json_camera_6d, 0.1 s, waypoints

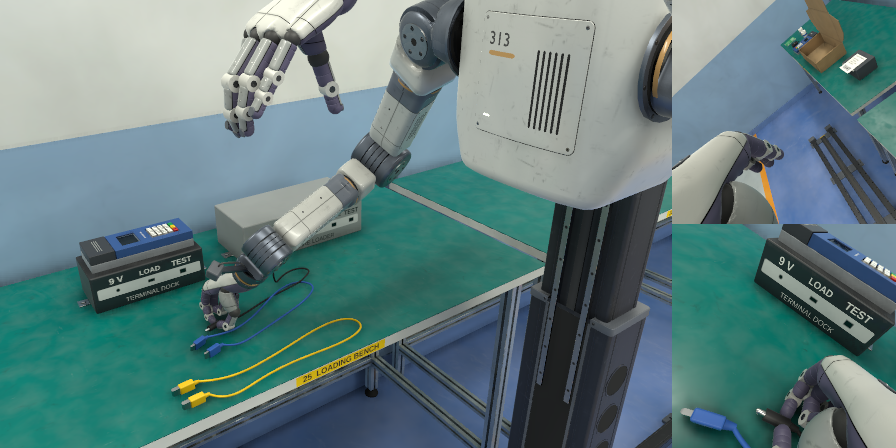R -236 205 1162, -13 95 28, -74 -28 61, 0, tips 17 34 106, 19 56 108, 6 44 70, -10 40 62, -21 40 56. L -50 -116 600, 1 90 43, 82 -25 51, 96, tips 15 12 123, 21 -106 124, 4 -106 125, -13 -107 122, -28 -104 102. Base. Camera 677, -1 -90 -43
{"right": {"position": [-0.236, 0.205, 1.162], "rotation": [-0.661, 0.126, -0.739, -0.738, -0.283, 0.612], "gripper": 0.000, "thumb": [0.017, 0.034, 0.106], "index": [0.019, 0.056, 0.108], "middle": [0.006, 0.044, 0.070], "ring": [-0.010, 0.040, 0.062], "little": [-0.021, 0.040, 0.056]}, "left": {"position": [-0.050, -0.116, 0.600], "rotation": [-0.566, -0.348, 0.747, 0.824, -0.249, 0.509], "gripper": 0.096, "thumb": [0.015, 0.012, 0.123], "index": [0.021, -0.106, 0.124], "middle": [0.004, -0.106, 0.125], "ring": [-0.013, -0.107, 0.122], "little": [-0.028, -0.104, 0.102]}, "base": [0.000, 0.000, 0.000]}

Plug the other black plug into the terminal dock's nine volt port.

{"right": {"position": [-0.237, 0.204, 1.161], "rotation": [-0.661, 0.126, -0.740, -0.739, -0.283, 0.612], "gripper": 0.000, "thumb": [0.018, 0.040, 0.104], "index": [0.019, 0.050, 0.105], "middle": [0.006, 0.044, 0.069], "ring": [-0.010, 0.040, 0.061], "little": [-0.020, 0.041, 0.055]}, "left": {"position": [-0.050, -0.115, 0.600], "rotation": [-0.566, -0.348, 0.747, 0.824, -0.249, 0.508], "gripper": 0.096, "thumb": [0.015, 0.012, 0.123], "index": [0.021, -0.106, 0.124], "middle": [0.004, -0.106, 0.125], "ring": [-0.013, -0.107, 0.122], "little": [-0.028, -0.104, 0.102]}, "base": [0.000, 0.000, 0.000]}
